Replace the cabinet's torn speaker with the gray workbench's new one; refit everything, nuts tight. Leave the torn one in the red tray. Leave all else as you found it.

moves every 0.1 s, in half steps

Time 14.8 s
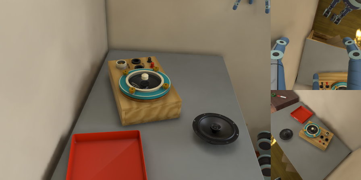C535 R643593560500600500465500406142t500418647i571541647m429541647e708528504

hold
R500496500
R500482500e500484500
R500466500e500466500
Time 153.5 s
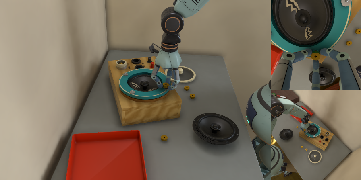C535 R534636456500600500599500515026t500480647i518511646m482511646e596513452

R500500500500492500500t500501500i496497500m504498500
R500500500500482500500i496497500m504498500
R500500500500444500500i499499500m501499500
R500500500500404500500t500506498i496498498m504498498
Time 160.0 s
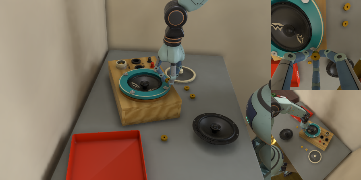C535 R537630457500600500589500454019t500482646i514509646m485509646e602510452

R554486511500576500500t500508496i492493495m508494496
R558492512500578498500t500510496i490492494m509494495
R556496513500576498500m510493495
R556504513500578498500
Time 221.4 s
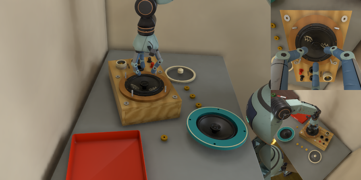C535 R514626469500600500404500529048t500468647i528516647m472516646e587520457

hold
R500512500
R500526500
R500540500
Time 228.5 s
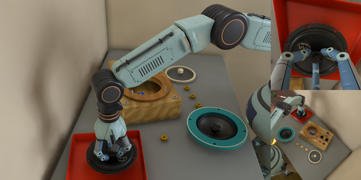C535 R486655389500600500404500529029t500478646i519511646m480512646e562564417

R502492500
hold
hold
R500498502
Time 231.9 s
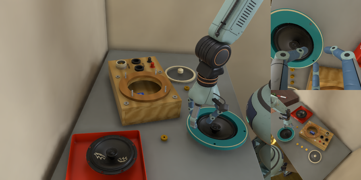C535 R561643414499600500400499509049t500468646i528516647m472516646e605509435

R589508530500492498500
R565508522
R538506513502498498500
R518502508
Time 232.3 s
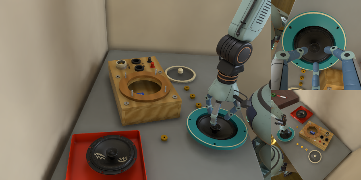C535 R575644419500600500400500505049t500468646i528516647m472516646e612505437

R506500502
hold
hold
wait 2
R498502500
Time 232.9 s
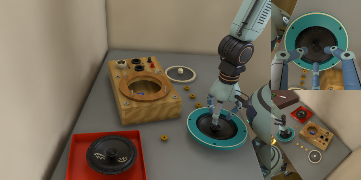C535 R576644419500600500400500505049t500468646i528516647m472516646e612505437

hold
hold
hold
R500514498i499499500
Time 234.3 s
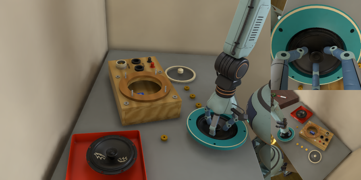C535 R576657419500600500400500505048t500468647i528516647m472516646e599512432

hold
Rt500505500i496498500m504498500
Rt500505500i496498500m504498500
Rt500505500i496498500m504498500
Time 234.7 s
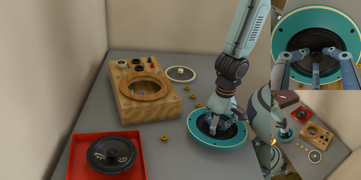C535 R576657419500600500400500505037t500475647i523513647m477514647e599512432

Rt500505500i496498500m504498500
Rt500505500i500500499m499500500
Rt500510496i486492494m514492494
Rt500521489i473484484m527484484
Rt500528482i464479474m536479473
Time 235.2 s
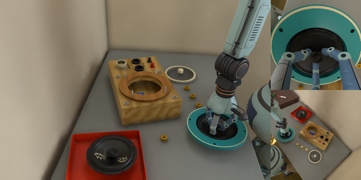C535 R576657419500600500400500505031t500479646i521512646m479512646e599512432

Rt500527483i465480475m535480474
Rm535481475
Rt500526485i465482476
hold
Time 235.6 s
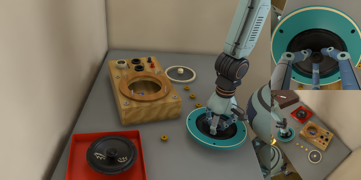C535 R576657419500600500400500505029t500480646i521511646m479512646e599512432

hold
hold
hold
R498498500
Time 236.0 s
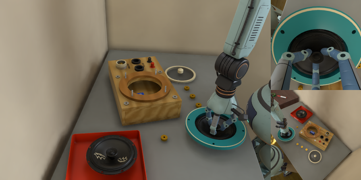C535 R576657419500600500400500505029t500480646i521511646m479512646e599512432

hold
hold
hold
R500486500
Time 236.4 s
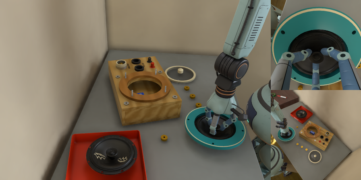C535 R576657419500600500400500505029t500480646i521511646m479512646e599512432

R500474500i465483476
R500458500
R500440500500502500500
R498416502500506500500
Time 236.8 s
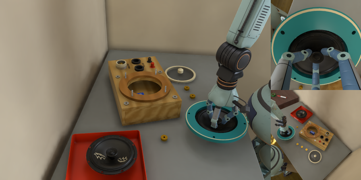C535 R576647419500600500400500507029t500480646i521511646m479512646e607508435

R492402506500506500500
R482400514500506500500
R469402523500506500500i464483475m536481474
R455410533500506500500
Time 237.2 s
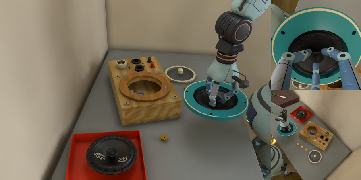C535 R571626423500600500401500511029t500480646i521512646m479512646e625501443

R443426543500506500500
R431446554500508500500
R425466558502508500500
R422480562502506502500
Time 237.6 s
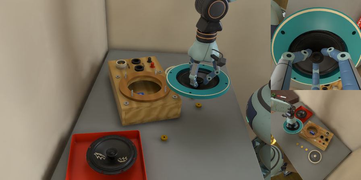C535 R556616435501600500401501517029t500480646i520512646m479512646e624501446

R422488562502506502500
R422494564502506502500
R418498564500506502500
R418502564500508502500
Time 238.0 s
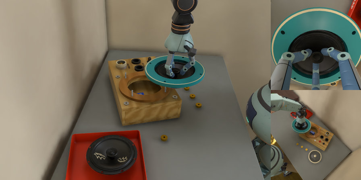C535 R538616449501600499402501521029t500480646i520512646m479512646e612505449

R420504564502508502500
R424506562502506502500
R428508560502506502500
R437508550
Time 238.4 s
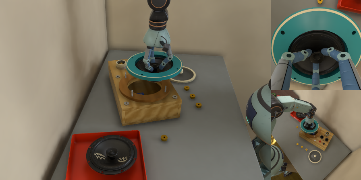C535 R522618463500600500403501526029t500480646i520512646m479512646e597512453

R447506541500504502500
R463504529500504502500t500525485i464484475m537482474
R478502519
R490498508
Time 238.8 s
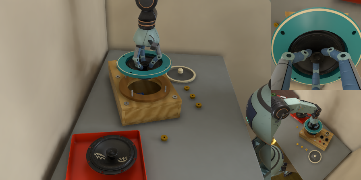C535 R514620469500600500404500528029t500481645i520513646m479513646e590518457

R498494502
hold
hold
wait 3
R504496498
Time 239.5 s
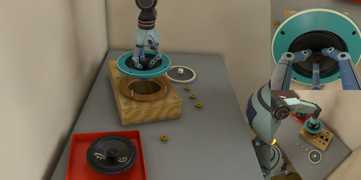C535 R514620469500600500404500528029t500481645i520513646m479513646e590518457

hold
R502494500t500524486m537482474
hold
hold
R504508498
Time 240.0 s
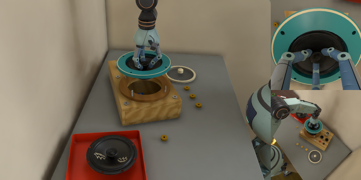C535 R514621469500600500404500528029t500481645i520513646m479513646e590518457

R508524496500502500500
R510536496
R508538498
R504534498
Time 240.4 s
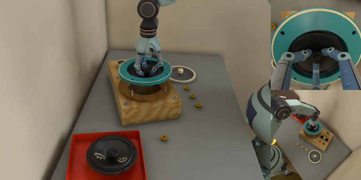C535 R516629468500600500404500529029t500481645i520513646m479513646e588520457

R502530500
R502524500
R502518500
Rt500523487i463483474
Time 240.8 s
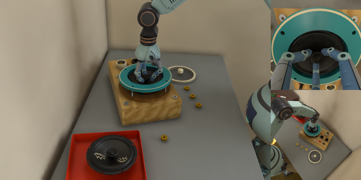C535 R516636468500600500404500529029t500481645i520513646m479513646e585522457

R500496500
hold
hold
R500494500500502500500
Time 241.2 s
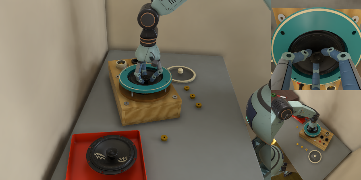C535 R516636468500600500404500529029t500481645i520513646m479513646e585522457

hold
hold
R502498500
R502500500
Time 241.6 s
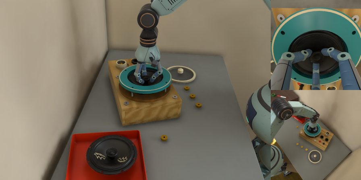C535 R516637468500600500404500530029t500481645i520513646m479513646e584523457

R502502500
R500502500
R500504500
R502508500
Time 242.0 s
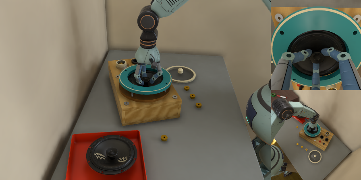C535 R516638468500600500404500530029t500481645i520513646m479513646e584523458

R502512500
R500512500
R500512500
R502512500
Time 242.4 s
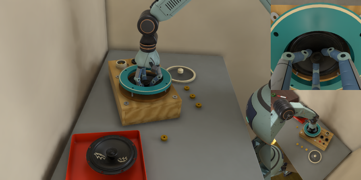C535 R516642468500600500404500530029t500481645i520513646m479513646e582525458

R502510500t500522488m537483473
R500506500
R502504500
hold
hold
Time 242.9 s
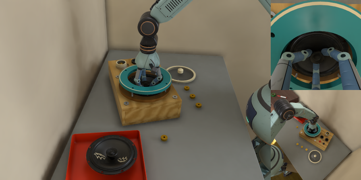C535 R516643468499600500404500530029t500481645i520513646m479513646e581525458

R502492498
R502480498
R500472500
R500468500
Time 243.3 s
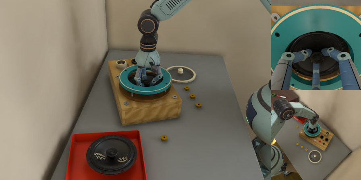C535 R516641468500600500404500530029t500480645i520513646m479513646e583524458

R500470500
R500472500
R500482500
R500488500
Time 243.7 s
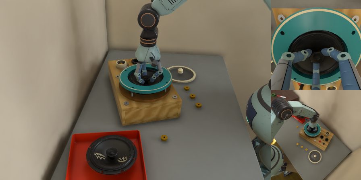C535 R516636468500600500404500530029t500480645i520513646m479513646e585522457

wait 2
R500494500
hold
R500494500
hold
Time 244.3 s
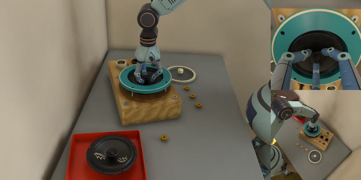C535 R516636468500600500404500530029t500480645i520513646m479513646e585522457

R500494500
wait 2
R502498500
R502502500
R500502500
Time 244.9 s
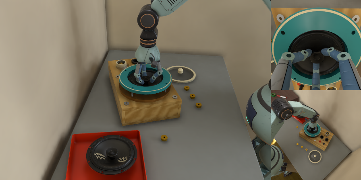C535 R516637468500600500404500530029t500480645i520513646m479513646e584523457

R500502500
R502504500
R502508500
R500510500
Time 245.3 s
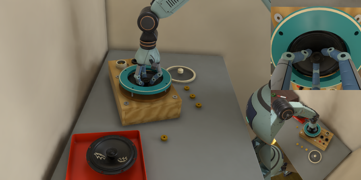C535 R516639468500600500404500530029t500480645i520513646m479513646e583524458

R500514500
R500514500
R502512500
R502508500t500522489i463484474m538483473
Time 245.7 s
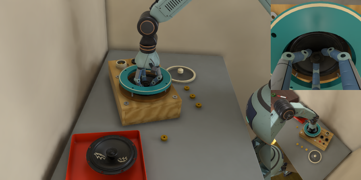C535 R516643468500600500404500530029t500480645i520513646m479513646e582525458

R502506500
hold
hold
hold
R500492498
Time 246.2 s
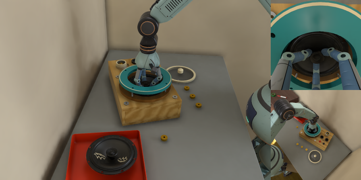C535 R516643468500600500404500530029t500480646i520513646m479513646e581525458

R500482498
R500472500
R500468502
R500470502
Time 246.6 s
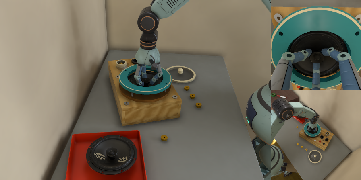C535 R516639468500600500404500530029t500480646i520513646m479513646e583524458

R498474500
R500480500
hold
R500494500
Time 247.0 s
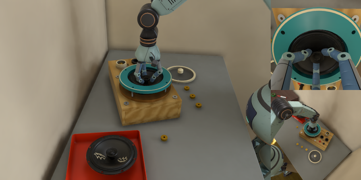C535 R516636468500600500404500530030t500480646i520513646m479513646e585522457

hold
hold
hold
R498494502
hold
